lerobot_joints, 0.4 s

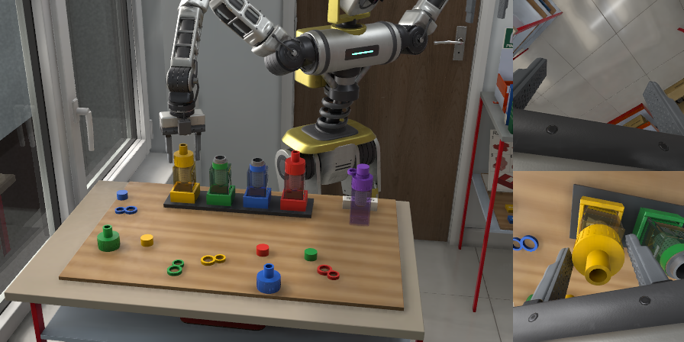R joints 25 142 -79 116 -51 43 156, 112 -562 142, 0 -1 -100, 24 97 -1, 60. L joints 9 138 25 104 -33 104 -151, 277 294 455, 0 0 -100, 0 100 0, 110. Torso joints 477. Base. Camera 1627 -1169 847, -80 43 -42, 48 88 0
{"right_j1.pos": 24.9, "right_j2.pos": 141.8, "right_j3.pos": -78.6, "right_j4.pos": 116.2, "right_j5.pos": -51.0, "right_j6.pos": 42.7, "right_j7.pos": 156.4, "right_grip.pos": 55, "left_j1.pos": 9.4, "left_j2.pos": 137.6, "left_j3.pos": 25.4, "left_j4.pos": 103.8, "left_j5.pos": -33.2, "left_j6.pos": 104.3, "left_j7.pos": -151.2, "left_grip.pos": 100, "t1.pos": 476.8, "forward.pos": 0.0, "left.pos": 0.0, "turn_left.pos": 0.0}

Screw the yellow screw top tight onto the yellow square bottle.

{"right_j1.pos": 33.5, "right_j2.pos": 140.5, "right_j3.pos": -79.2, "right_j4.pos": 116.1, "right_j5.pos": -59.2, "right_j6.pos": 48.9, "right_j7.pos": 126.3, "right_grip.pos": 55, "left_j1.pos": 9.4, "left_j2.pos": 137.7, "left_j3.pos": 25.4, "left_j4.pos": 103.6, "left_j5.pos": -33.2, "left_j6.pos": 104.4, "left_j7.pos": -151.2, "left_grip.pos": 100, "t1.pos": 475.8, "forward.pos": 0.0, "left.pos": 0.0, "turn_left.pos": 0.0}
